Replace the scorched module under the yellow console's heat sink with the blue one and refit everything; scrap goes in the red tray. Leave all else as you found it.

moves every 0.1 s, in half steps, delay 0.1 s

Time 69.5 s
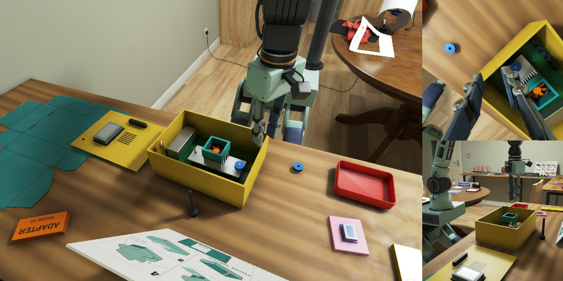C545 R526598353500600500412500453032e549500435

R444520495500596500500
R470526496501566502500
R490526499499542503500
R497524499498530501500
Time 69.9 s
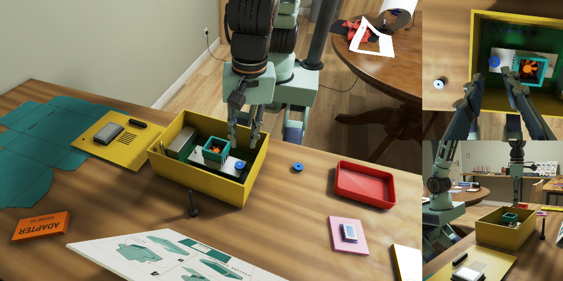C545 R515602352500600501401500512032e547502429

R498524501500528500500
R497528499500530500500e530506476
R497528499500530500500e553510465
R502532499500526500500e558516460
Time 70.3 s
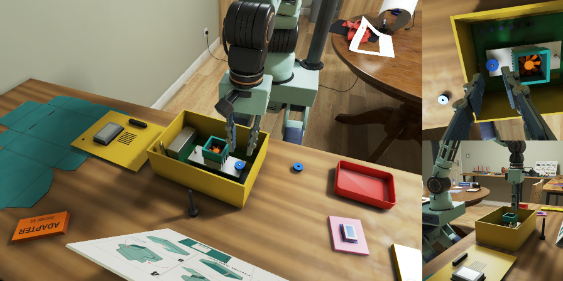C545 R515608353500600500406500534032e549503426

R498538501500524500500e550518462
R498526501500516500500e530512476
hold
hold
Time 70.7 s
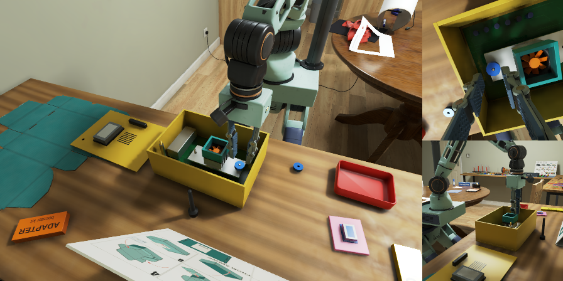C545 R515614352501600500412500547032e559507419

hold
R499512498
R496526498e509510483
R496534498e515514478
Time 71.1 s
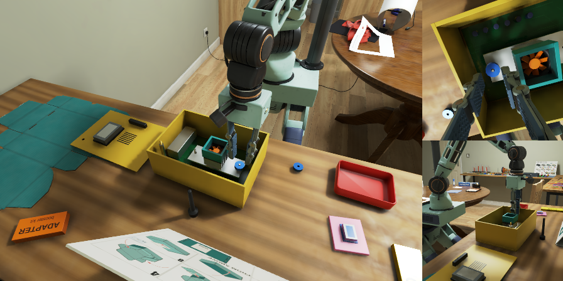C545 R515615352501600500412500547032e559507418

R499532498
R500526500
R500516500
R501508502
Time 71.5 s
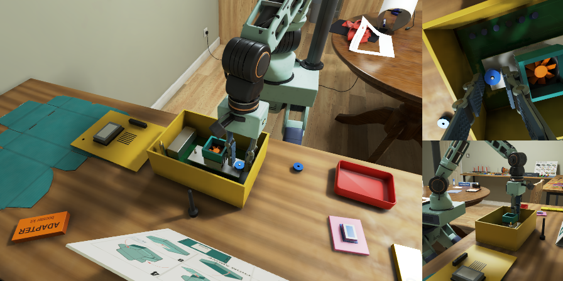C545 R514621352501600500412500547032e561510414

hold
R500500500
hold
R500500500501500502468
R500500500
